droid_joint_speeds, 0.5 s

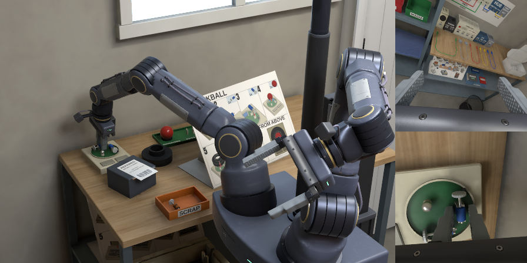R joints 56 51 -30 54 17 48 -82, 262 -797 45, 1 -22 -98, 8 -97 22, 22. L joints 60 -33 9 104 54 75 127, 347 331 520, 84 -29 -45, -10 -91 40, 110. Torso joints 588. Base. Camera 942 1181 1172, -42 -78 -46, -88 48 0

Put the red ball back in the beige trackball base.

[-0.11, -0.17, -0.11, 0.11, 0.02, 0.08, -0.02, 0.80, 0.00, 0.00, 0.00, 0.01, 0.00, 0.00, 0.00, 0.00, 0.002, 0.000, 0.000, 0.000]
